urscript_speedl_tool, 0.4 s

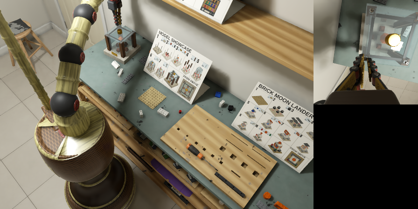R -281 1111 1506, 0 100 0, -44 0 -90, 8. Base. Camera 1298, -1 81 59, 100 1 0

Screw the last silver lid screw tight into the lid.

speedl(in_tool([0.003, -0.010, -0.001, 0.00, 0.01, 1.43]), a=5)
rq_move(211)
set_base([0.000, 0.000, 0.000])
